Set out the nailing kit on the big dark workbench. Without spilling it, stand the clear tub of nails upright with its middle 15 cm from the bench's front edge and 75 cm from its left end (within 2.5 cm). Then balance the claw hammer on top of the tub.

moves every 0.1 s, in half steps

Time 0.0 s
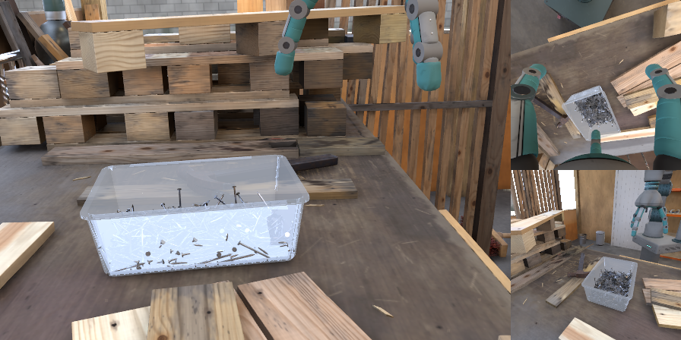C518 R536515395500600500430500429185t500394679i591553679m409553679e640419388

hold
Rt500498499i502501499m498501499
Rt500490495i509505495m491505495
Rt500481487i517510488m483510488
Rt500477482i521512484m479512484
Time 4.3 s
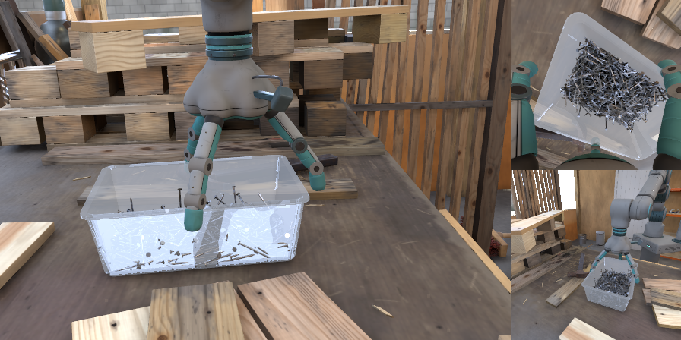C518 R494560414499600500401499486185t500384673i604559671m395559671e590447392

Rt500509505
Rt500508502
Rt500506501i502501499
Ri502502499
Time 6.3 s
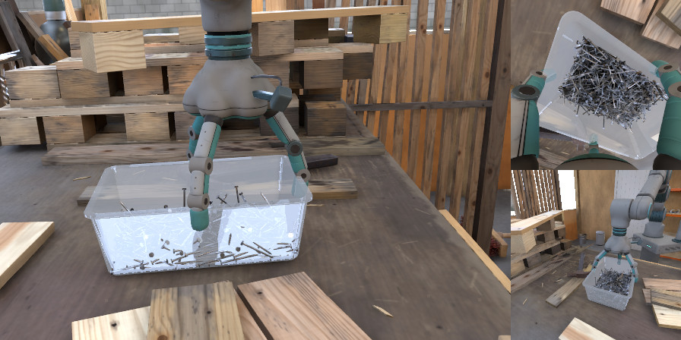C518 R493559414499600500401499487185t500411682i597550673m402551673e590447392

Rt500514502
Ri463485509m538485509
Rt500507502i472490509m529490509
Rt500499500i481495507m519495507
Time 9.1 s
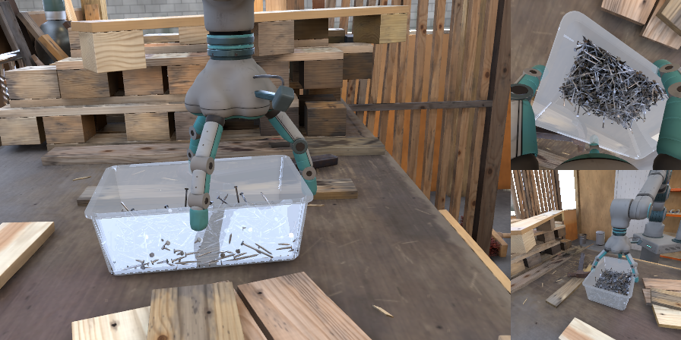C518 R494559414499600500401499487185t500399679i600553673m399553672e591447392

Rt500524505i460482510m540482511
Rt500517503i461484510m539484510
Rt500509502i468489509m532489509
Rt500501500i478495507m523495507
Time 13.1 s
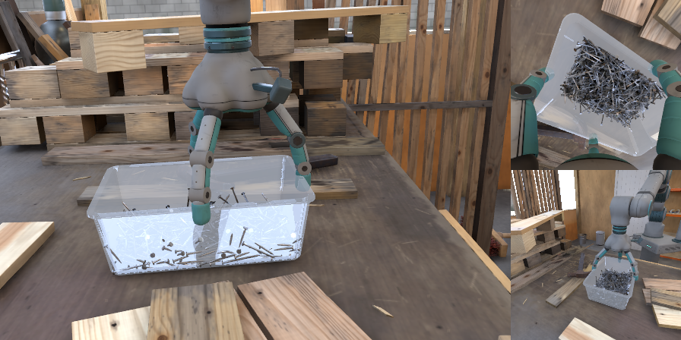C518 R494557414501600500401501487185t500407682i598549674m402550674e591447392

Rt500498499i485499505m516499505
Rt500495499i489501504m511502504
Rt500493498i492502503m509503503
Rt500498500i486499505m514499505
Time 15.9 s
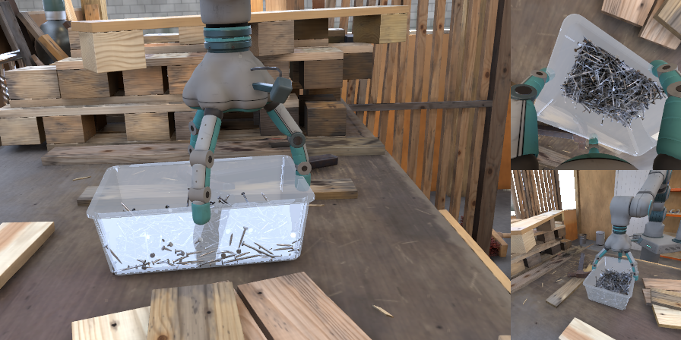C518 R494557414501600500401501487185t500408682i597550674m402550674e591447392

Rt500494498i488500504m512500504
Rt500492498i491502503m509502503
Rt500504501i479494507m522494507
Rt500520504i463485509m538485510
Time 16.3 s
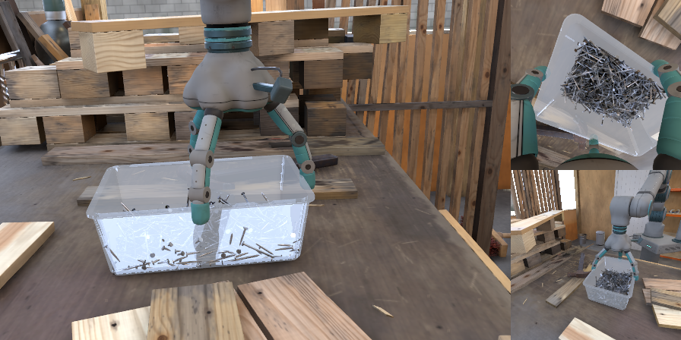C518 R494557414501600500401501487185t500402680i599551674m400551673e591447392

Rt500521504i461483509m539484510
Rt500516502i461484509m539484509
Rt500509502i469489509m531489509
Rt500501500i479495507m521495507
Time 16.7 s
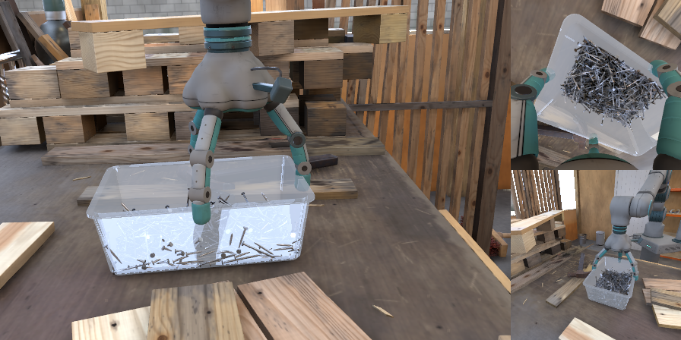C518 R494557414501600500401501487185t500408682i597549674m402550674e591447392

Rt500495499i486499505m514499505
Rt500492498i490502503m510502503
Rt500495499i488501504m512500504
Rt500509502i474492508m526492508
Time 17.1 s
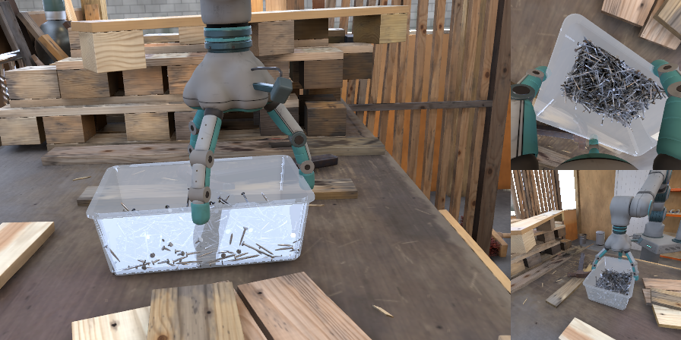C518 R494557414501600500401501487185t500402680i599551674m400551673e591447392

Rt500519503i464485509m536485509
Rt500520503i462484509m539484509
Ri461484509m540484509
hold
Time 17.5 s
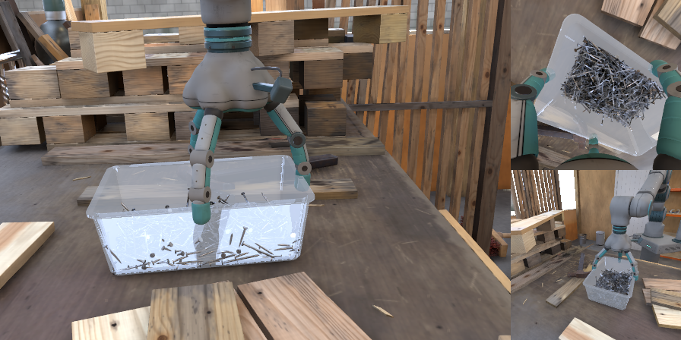C518 R494557414501600500401501487185t500409682i597549674m402550673e591447392

Rm539485509
hold
hold
hold
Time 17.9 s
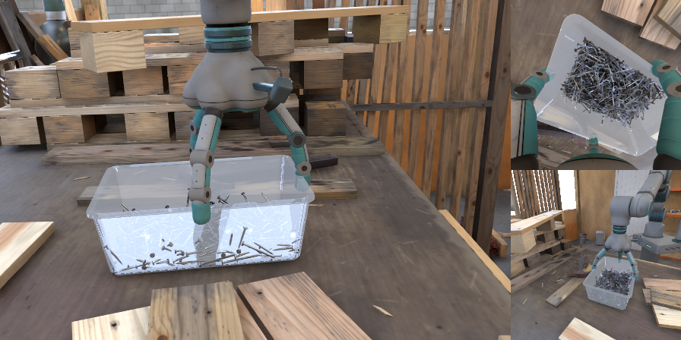C518 R494557414501600500401501487185t500409682i597549674m402550673e591447392

R500494500
R500490500
R500484500
R500480500
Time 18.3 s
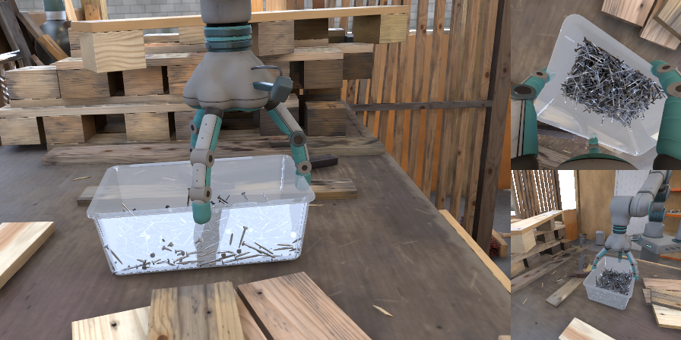C518 R494557414501600500401501487185t500409682i597549674m402550674e591447392

Ri461486508
hold
hold
Rm539486509
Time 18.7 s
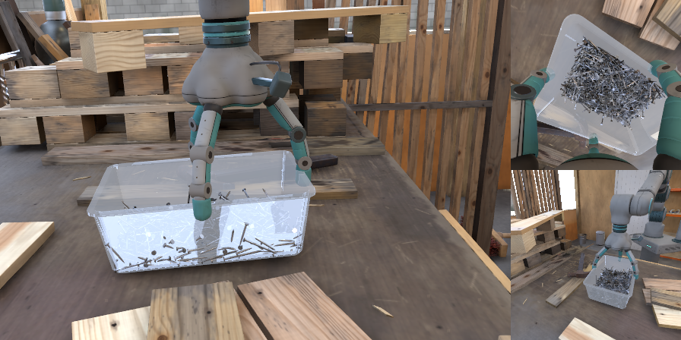C518 R494556414502600500401502487185t500408682i597549674m402550674e591447392

Rt500516503
hold
hold
hold
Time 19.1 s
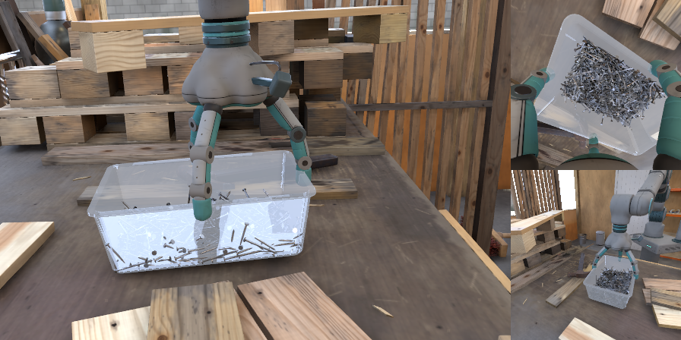C518 R494556414502600500401502487185t500408682i597549674m402550674e591447392

R509488498
R521486498
R537484496499502504500
R547480496
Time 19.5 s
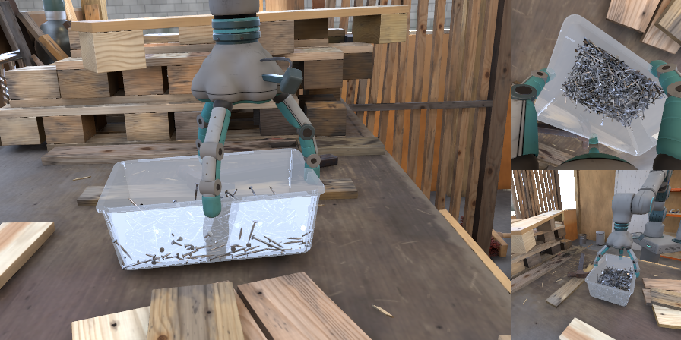C518 R498554413502600500401502487185t500409682i597550674m402550674e594443392

R559482493499504504500
R567488491499504504500
R576492492499506502500
R580494491
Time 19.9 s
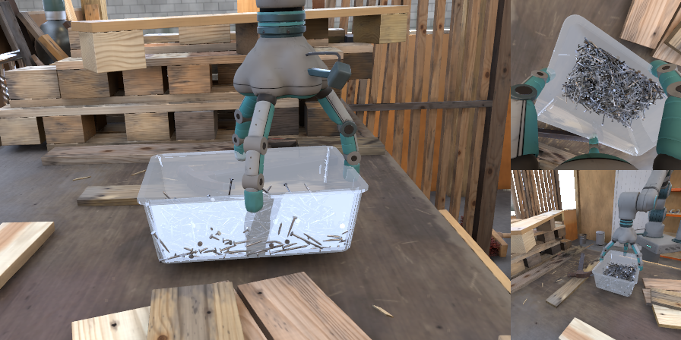C518 R513553412500600500400500490185t500409682i597550674m402550674e606435391

R580494491499506502500
R580494491499506502500
R580492491498506499500
R578492490498504499500
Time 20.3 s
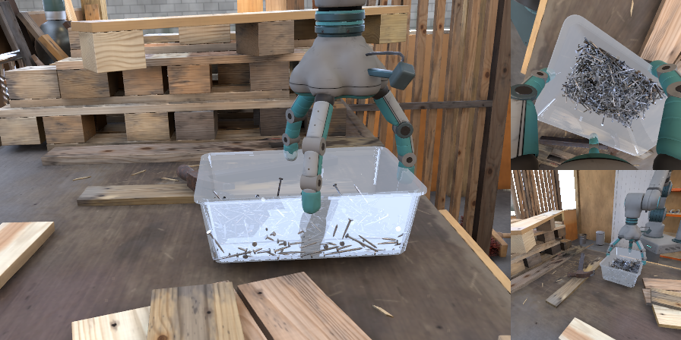C518 R528553410500600500400500494185t500409682i597550674m402550674e620428390

R571492492499504502500
R561494493
R545502495
R530510497
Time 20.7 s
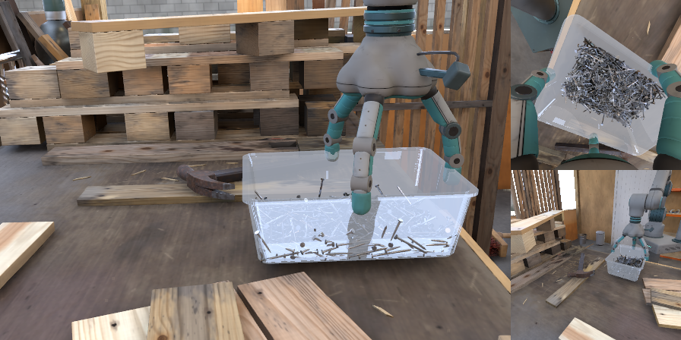C518 R544554409501600500400501497185t500409682i597549674m402550674e630424390

R515514498i460487508
R504510499
R498502499
hold
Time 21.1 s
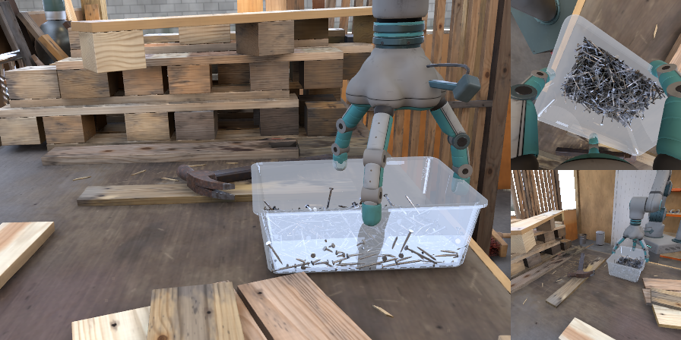C518 R546557408501600500400501497185t500409682i597550674m402550674e630424390

hold
hold
hold
hold
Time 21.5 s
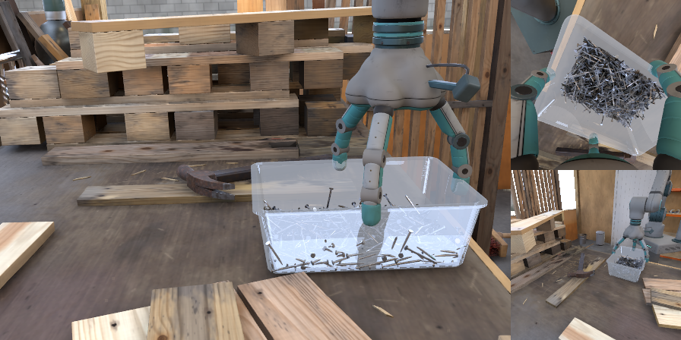C518 R546557408501600500400501497185t500409682i597550674m402550674e630424390

hold
hold
hold
hold
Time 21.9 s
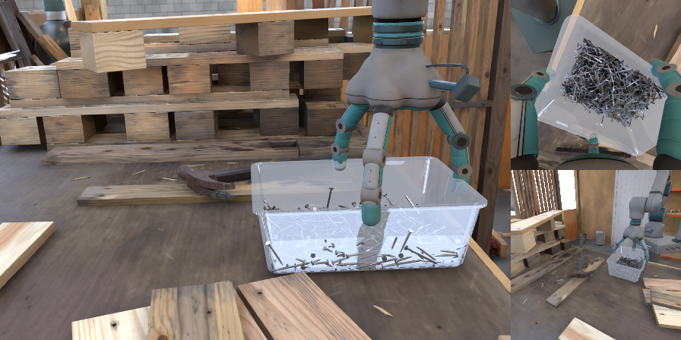C518 R546557408501600500400501497185t500409682i597550674m402550674e630424390

hold
hold
hold
hold
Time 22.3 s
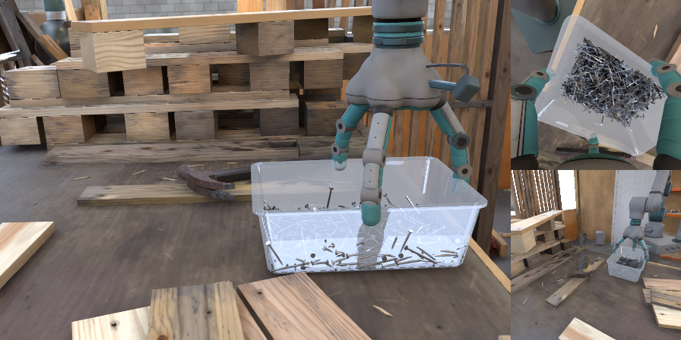C518 R546557408501600500400501497185t500409682i597550674m402550674e630424390

hold
hold
Rm540487509
hold
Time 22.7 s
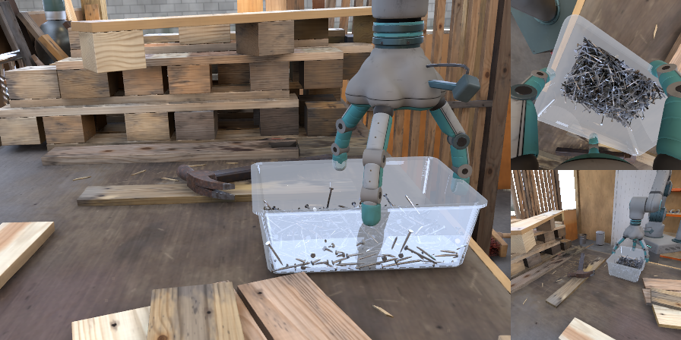C518 R546557408501600500400501497185t500409682i597550674m402550674e630424390

hold
R500494500
hold
R500494500499500502500
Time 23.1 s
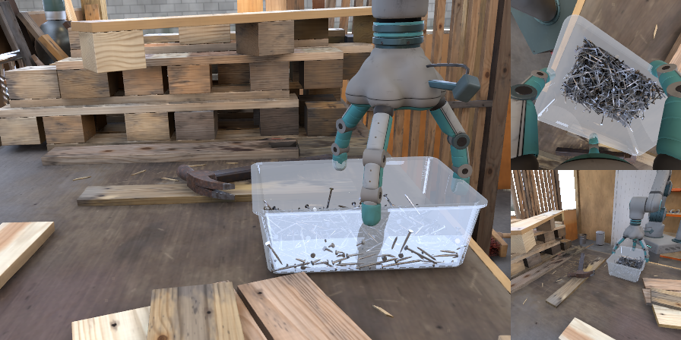C518 R546557408501600500400501497185t500409682i597550674m402550674e630424390

hold
hold
hold
hold
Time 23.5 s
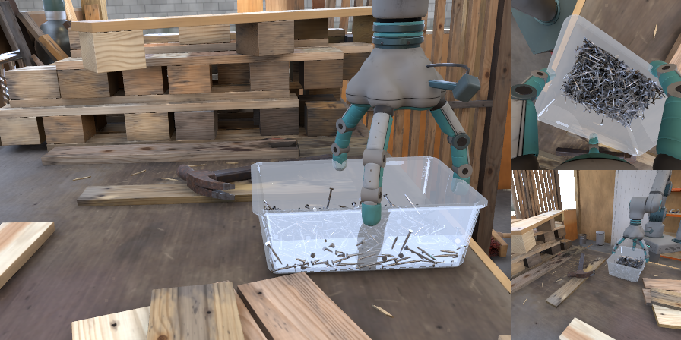C518 R546557408501600499400501497185t500409682i597550674m402550674e630424390

hold
R500500500500500500500t500511502i470487508m530487508
Rt500505501i488496505m512496505
R500502500t500499500i501501500m499501500
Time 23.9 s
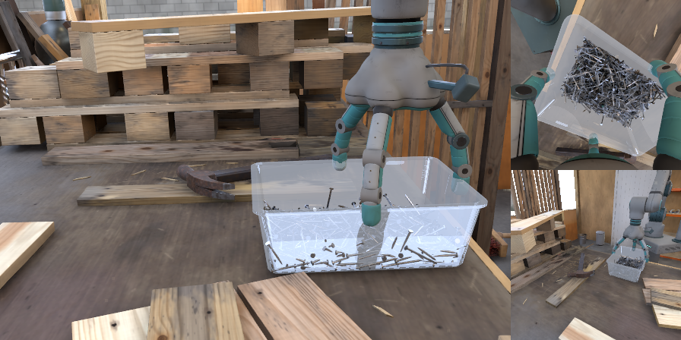C518 R546557408501600500400501497185t500408682i597549674m402550673e630424390

Rt500497501i502502500m498502500
Rt500496500i503503500m497503500
Rt500481492i507508496m493508496
Rt500467481i514514487m486514488
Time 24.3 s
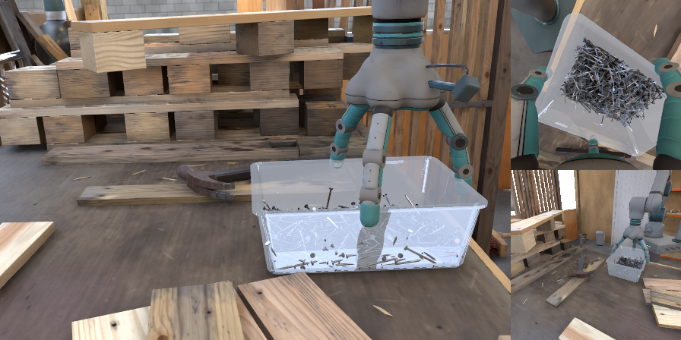C518 R546557408500600500400500497185t500401681i603553673m396554672e630424390

Rt500472484i511513488m490512489
Rt500485490i505506493m496506494
Ri499501500m502501500
Ri499500501m502499501
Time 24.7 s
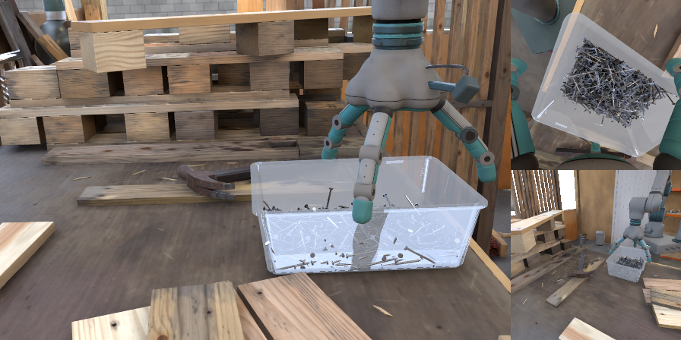C518 R546557408501600500400501497185t500373665i611563664m389564664e630424390

hold
Ri499500500
hold
R500498500
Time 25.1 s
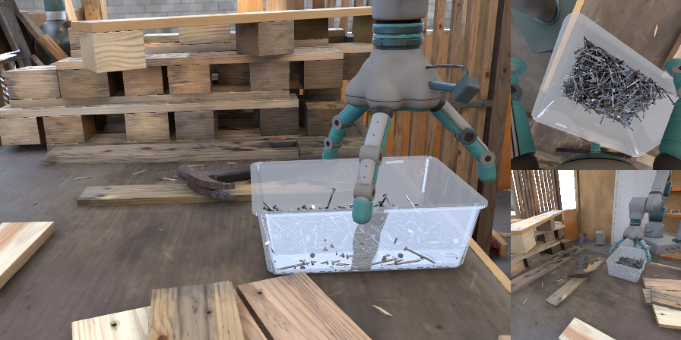C518 R546557408501600500400501497185t500373664i610563664m390563664e630424390

hold
hold
hold
hold
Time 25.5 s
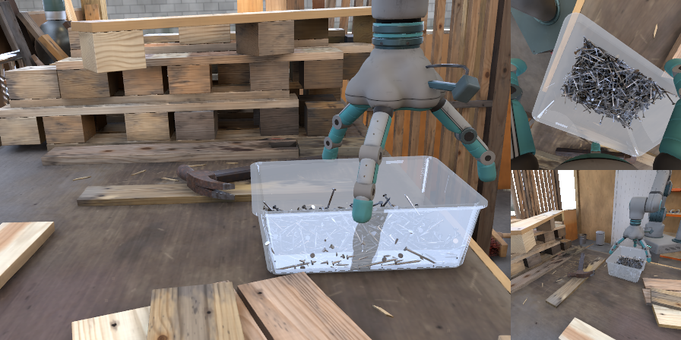C518 R546557408501600500400501497185t500373664i609563665m390563664e630424390

R500472500
R497446503500504500500t500507505i495497505m505497505
R482432519499514502500t500513509i490494509m511494509
R466436536498524499500t500512509i490494509m511494509
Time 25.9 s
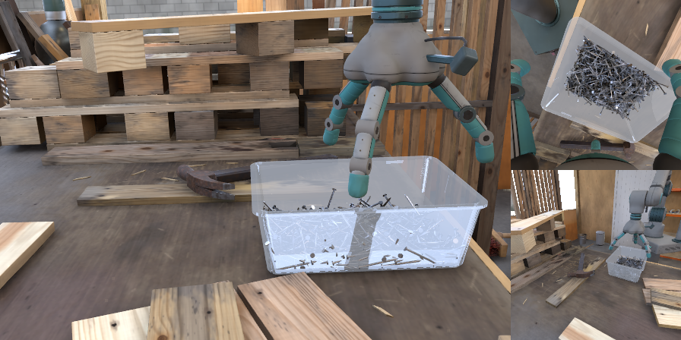C518 R545550409500600499400500499185t500376667i608562666m392562666e634423390

R450456554498532499500t500510507i489494508m511494508
R439482565498534499500t500509505i489494507m510495507
R433496570498534501500t500509505i489494506m510495506
R430500571499536502500t500507503i491494503m509495503
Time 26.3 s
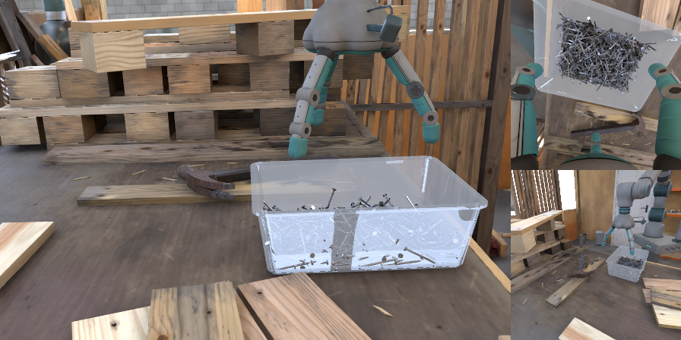C518 R531542423500600497403500526185t500392677i593554678m407554677e623426394

R432500571499536502500t500506502i491495502m509494502
R432500571499534502500t500506500i489494500m511494500
R432500571499534502500t500506500i490494500m510494500
R432500571499536502500t500508500i491495500m509495500
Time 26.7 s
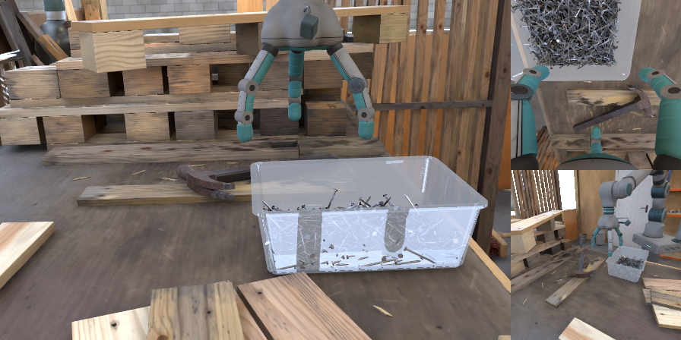C518 R516542439499600496414501551170t500400679i579546679m420546679e609433401

R432500571499536504500t500510500i491494500m510494500
R431500569499534504500t500509500i490494500m510494500
R431504569499534502500t500509500i491494500m510494500
R433510570499534502500t500508500i490495500m510494500
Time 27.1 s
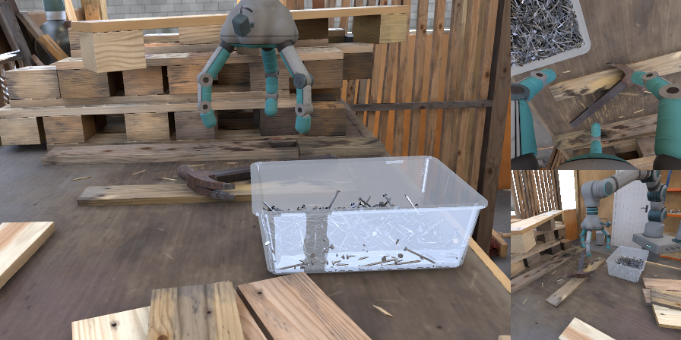C518 R501542454497600495431501572145t500412679i568539679m431540679e595445409

R439526563499532504500t500508500i490494500m510494500
R448544555501528504500t500509500i490495500m510494500
R461552540501516502500t500510500i490494500m510494500
R474548525t500510500i490494500m510494500
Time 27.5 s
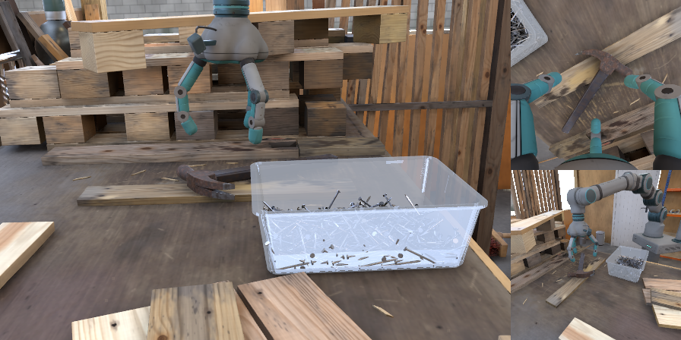C518 R489550466495600495446501584119t500423679i557533679m443533679e584461416

R486526512t500510500i490494500m510494500
R497508503t500509500i490494500m510494500
R500498500t500510500i489494500m511494500
Rt500511500i489494500m511494500
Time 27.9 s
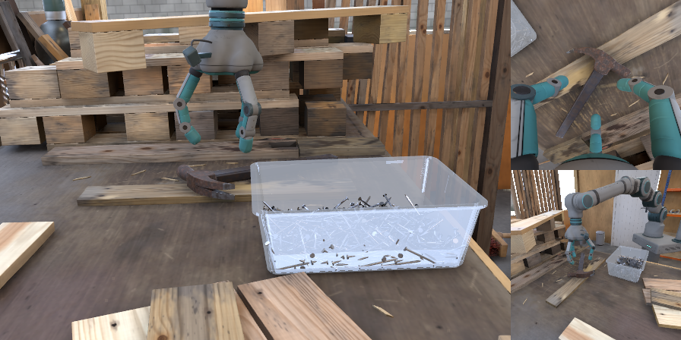C518 R488554468494600496446500584093t500435679i545526679m455526679e582464417

Rt500512500i490494500m510495500
R500500500t500512500i495497500m505497500
Rt500512500i497498500m503498500
Rt500513500
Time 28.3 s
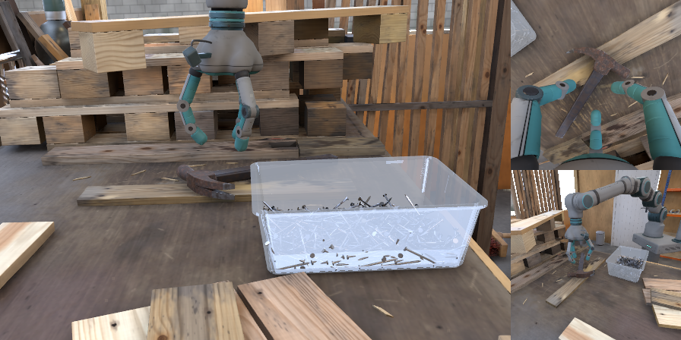C518 R487554468494600496446500584069t500450679i536521679m464521679e582464417

Rt500506498i490494497m510494497
Rt500504500i499500500m501500500
Rt500502500m499501500
hold
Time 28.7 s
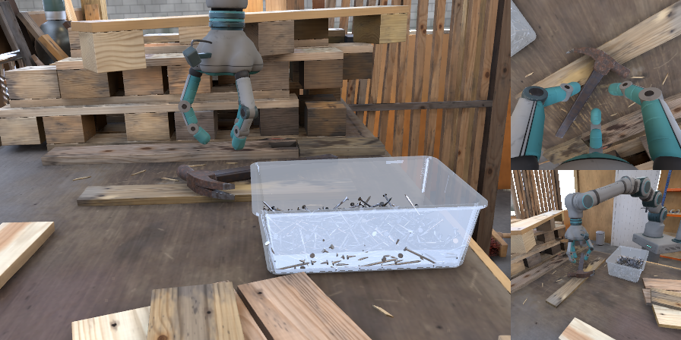C518 R487554468494600496446500584059t500458679i533519679m467519678e582464417

hold
Ri501500500
hold
hold
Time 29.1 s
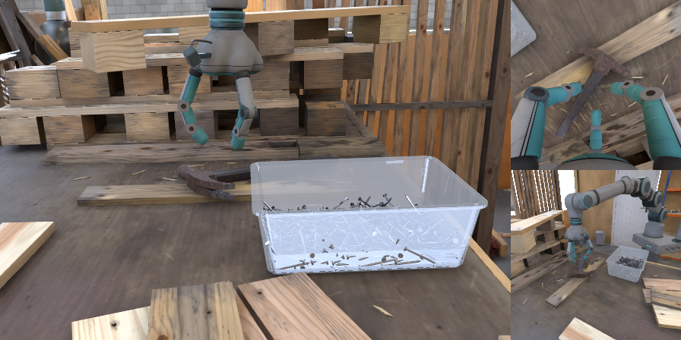C518 R487554468494600496446500584061t500459679i535520679m465520679e582464417

hold
hold
hold
hold
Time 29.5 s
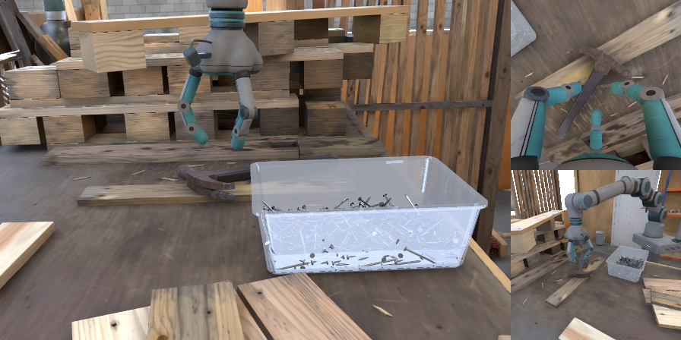C518 R487554468494600496446500584061t500459679i535520679m465520679e582464417

hold
R500524500
R499548498502500501500
R501564496
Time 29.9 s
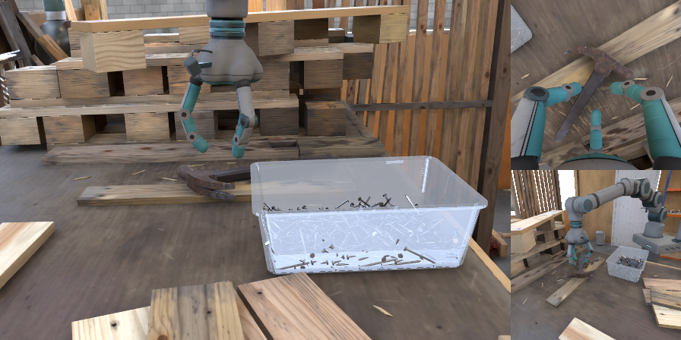C518 R487559467494600496446500584062t500459679i535520679m465521679e582465417

R498556499503500503500
R502550501
R500532500
R500516500
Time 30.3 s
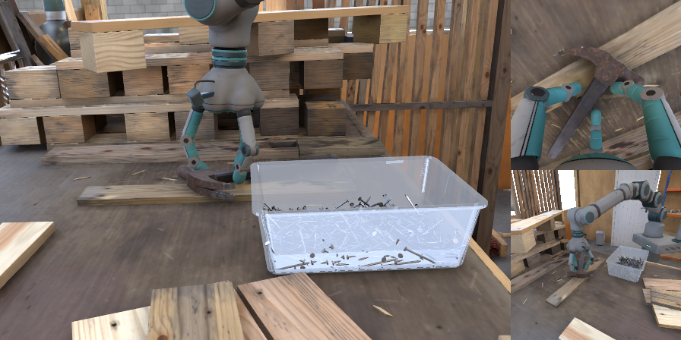C518 R487570467493600498446498584062t500459679i535520679m465521679e581468417

hold
hold
Rt500506500i495497500m505497500
Rt500512500i490494500m510494500
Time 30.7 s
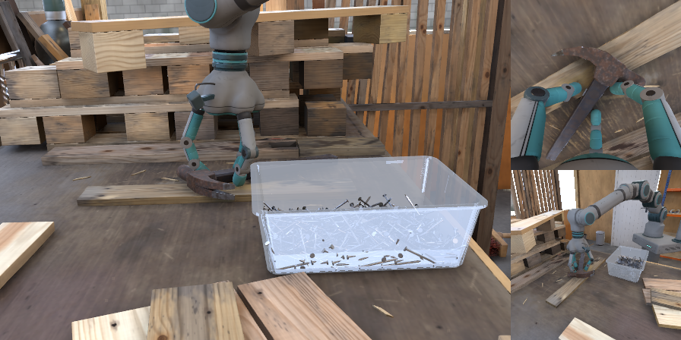C518 R487570467493600498446498584059t500460679i534520679m466520679e581468417

Rt500512500i490494500m510494500
Rt500512500i490494500m510494500
Rt500499500i490494500m510494500
Rt500509495i490493494m510494494
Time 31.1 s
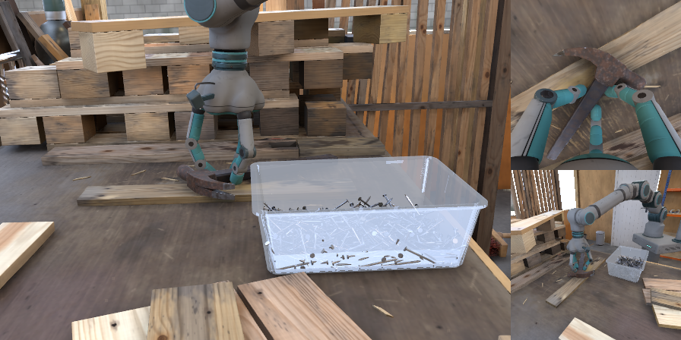C518 R487570467493600497446499584037t500469680i523515680m477514680e581468417

Rt500519490i481487486m518488487
Rt500528485i476483480m523484481
R499500502i482483485m517484486
Rt500527486i490483491m511484491
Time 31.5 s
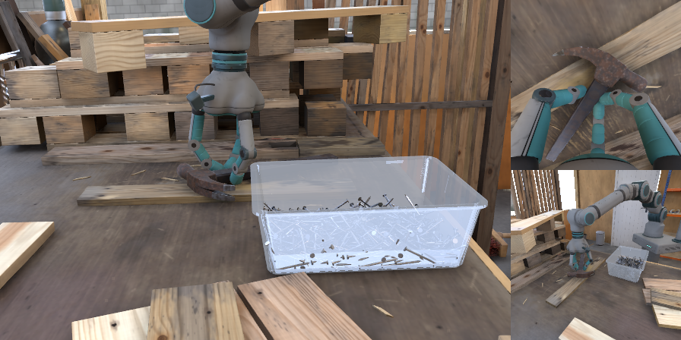C518 R487570467493600497446499584021t500470678i509513672m491512672e580469418

Rt500526487i495483493m506484493
Rm505483494
Ri496482493
Rt500527486m504482493
